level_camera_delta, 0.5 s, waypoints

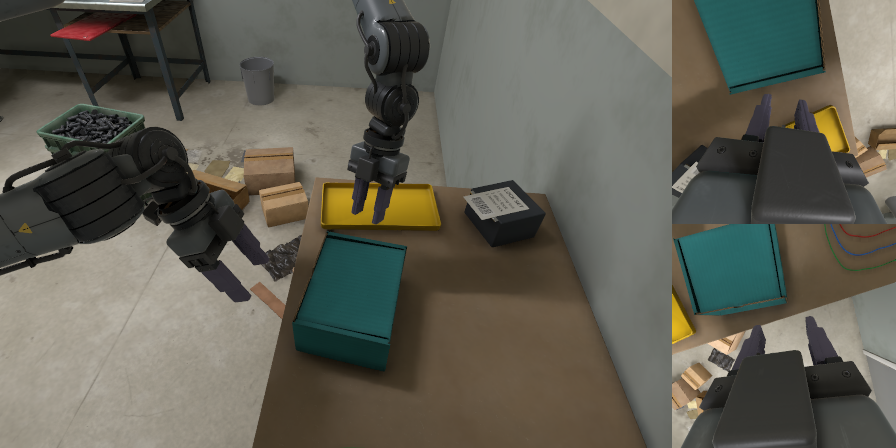R -125 468 368, 46 88 -12, -25 0 -97, 59. L 64 519 561, -14 96 -25, -79 4 61, 36. Base. Camera 651, 0 70 71, 100 -1 0

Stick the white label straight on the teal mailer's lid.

R470489442500500500500 L541511514513474471500 B500500500
